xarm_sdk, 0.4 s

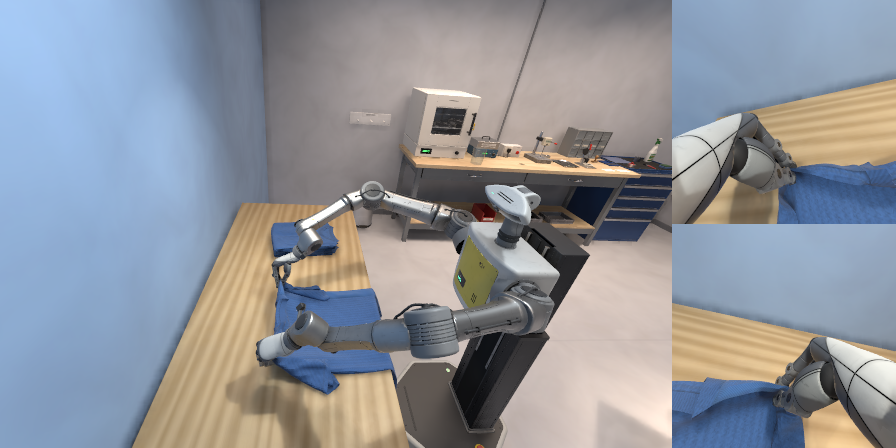R 833 -166 91, 9 33 -94, 97 -25 0, 0, tips 17 44 135, 26 54 136, 3 50 135, -11 49 131. L 830 172 93, 9 -33 -94, -96 -27 0, 0, tips 17 -41 135, 25 -53 135, 6 -53 136, -11 -51 132. Base. Camera 714 814 963, -8 -86 -50, -100 6 7
right.set_servo_cartesian([832.5, -166.4, 91.3, 180.0, -20.0, 75.5])
right.set_gripper_position(0)
right.move_thumb(17.3, 43.6, 134.7)
right.move_index(26.2, 54.5, 135.8)
right.move_middle(2.7, 50.5, 135.0)
right.move_ring(-11.2, 49.4, 131.0)
left.set_servo_cartesian([829.6, 171.7, 92.7, 179.9, -19.9, -74.5])
left.set_gripper_position(0)
left.move_thumb(16.9, -41.5, 135.4)
left.move_index(25.1, -53.4, 135.5)
left.move_middle(6.4, -52.6, 136.1)
left.move_ring(-11.1, -51.5, 131.5)
base.move(0.0, 0.0, 0.0)

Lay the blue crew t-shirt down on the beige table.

right.set_servo_cartesian([832.7, -166.9, 91.1, 180.0, -20.1, 75.5])
right.move_thumb(21.4, 77.6, 118.1)
right.move_index(19.7, 34.3, 126.8)
right.move_middle(4.9, 41.4, 130.0)
right.move_ring(-11.0, 51.2, 131.7)
left.set_servo_cartesian([829.8, 171.3, 92.8, 179.9, -19.9, -74.5])
left.move_thumb(21.7, -78.1, 117.8)
left.move_index(19.7, -33.4, 126.5)
left.move_middle(6.0, -42.4, 130.6)
base.move(73.8, 0.3, 0.0)
